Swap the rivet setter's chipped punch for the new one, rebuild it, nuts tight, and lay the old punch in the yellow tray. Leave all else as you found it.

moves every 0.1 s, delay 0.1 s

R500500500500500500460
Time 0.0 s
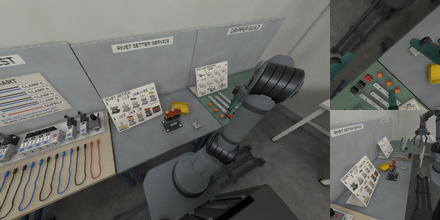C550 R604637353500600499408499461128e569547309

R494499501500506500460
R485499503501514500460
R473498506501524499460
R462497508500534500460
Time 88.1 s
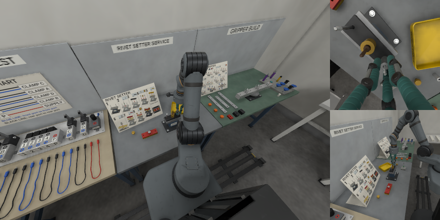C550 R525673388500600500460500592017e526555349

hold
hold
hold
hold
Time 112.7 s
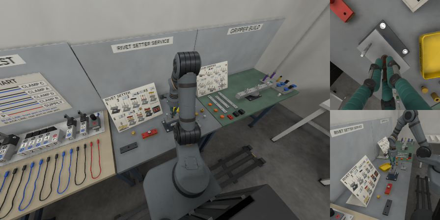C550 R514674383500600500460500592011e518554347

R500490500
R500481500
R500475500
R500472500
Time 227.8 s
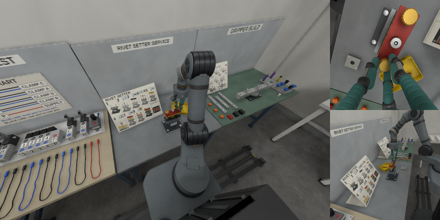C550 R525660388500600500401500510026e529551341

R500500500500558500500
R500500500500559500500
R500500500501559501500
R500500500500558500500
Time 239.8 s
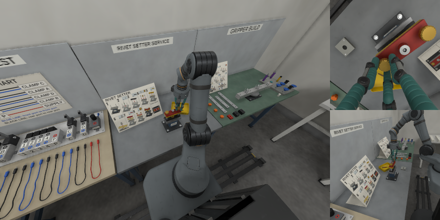C550 R525661388500600500406500466026e530551342

R500500500500559501500
R500500500500559501500
R500500500500558501500
R500500500500558500500
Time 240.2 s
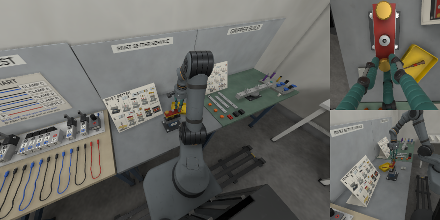C550 R525661389500600500409500542026e527551342

R500500500500558500500
R500500500500559500500
R500500500500558500500
R500500500500558500500
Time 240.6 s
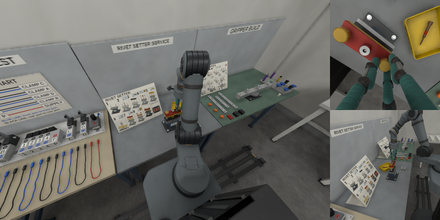C550 R525661388500600500487500599026e524551342

R500500500500558500500
R500500500501559501500
R500500500501559501500
R500500500500554500510
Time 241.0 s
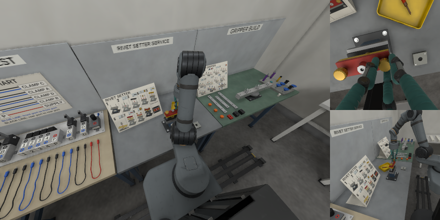C550 R525661388500600500569500572026e521551342

R500500500500533500509
R500500500500512500500
hold
R500500500500495500500
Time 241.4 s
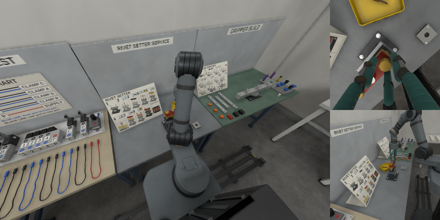C550 R525661388500600500596500528035e519551341

R500500500500475500500e507499501
R500500500500453500500
R501500500500443500500
R500500500500441500500
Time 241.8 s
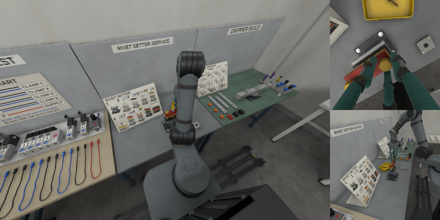C550 R525661389500600500580500561035e521551342

R499500500500441500500
R500500500500442500500
R500500501500442500500
R500500501500442500500
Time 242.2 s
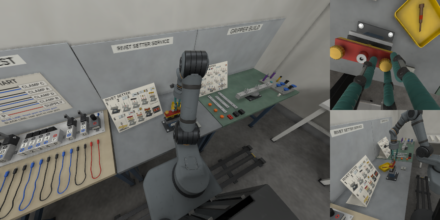C550 R525661388500600500502500600035e524551342

R500500500500442500500
R500500500500442500500
R500500500500442500500
R500500500500441500500
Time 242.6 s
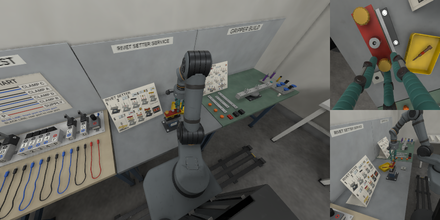C550 R525661389500600500424500565035e526551342

R500500500500441500500
R500500500500442500500
R500500500500442500500
R500500500500442500500
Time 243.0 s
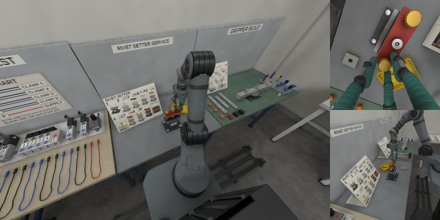C550 R525661389500600500402500481035e529551341

R500500500500441500500
R500500500500441500500
R500500500500442500500
R500500500500442499500
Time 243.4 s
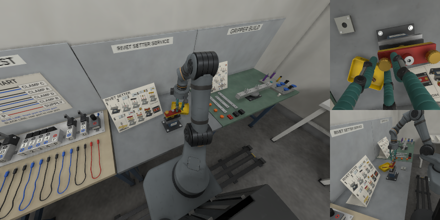C550 R525661389500600500454500411035e532552341

R500500500500442499500
R500500500500442500500
R500500500500442500500
R500500500500446500482
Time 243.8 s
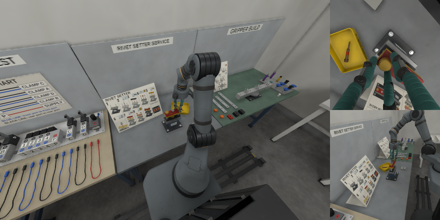C550 R525661389500600500539500408035e534552341

R500500500500466500500
R500500500500488500500
hold
hold
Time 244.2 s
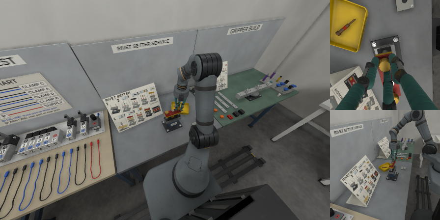C550 R525661389500600500580500440027e535553341

hold
R500500500500504500500
R500500500500525500500
R500500500500547500500
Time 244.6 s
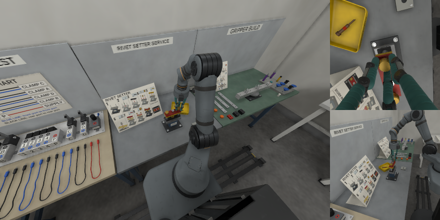C550 R525661389500600500579500438026e535553341

R500500500500557500500
R500500500500558500500
R500500500500558501500
R500500500500559501500e499500500
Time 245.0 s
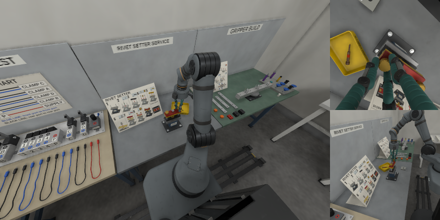C550 R525661388500600500512500401026e533552341

R500500500500559501500
R500500500500558501500
R500500500500558501500
R500500500500558501500
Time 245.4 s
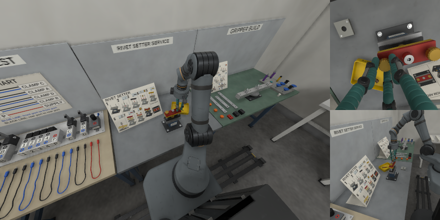C550 R525661388500600500430500429026e531552341

R500500500500559501500
R500500500500559501500
R500500500500558501500
R500500500500558501500
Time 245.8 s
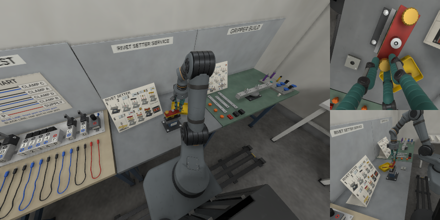C550 R525661388500600500401500510026e529551342

R500500500500558501500
R500500500500559500500
R500500500500558500500
R500500500500558500500
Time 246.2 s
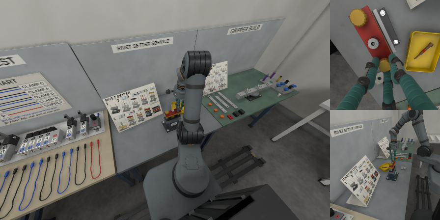C550 R525661388500600500446500584026e525551342

R500500500500558500500
R500500500500558501500
R500500500500559501500e497500499
R500500500500559500500
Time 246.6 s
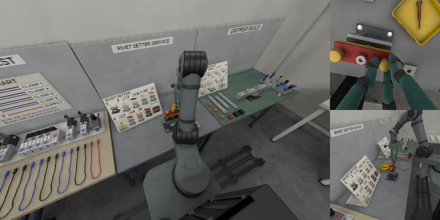C550 R525661389500600500531500595026e522551342

R500500500500558500500
R500500500500555500500
R500500500500535500500
hold
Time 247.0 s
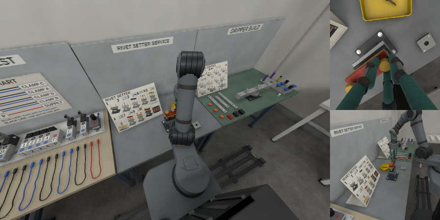C550 R525661389500600500592500538026e520551342

hold
hold
R500500500500501500518
hold
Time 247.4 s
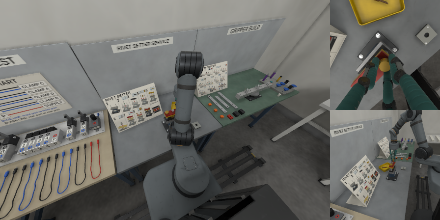C550 R525661389500600500596500529025e519551342

hold
hold
hold
hold
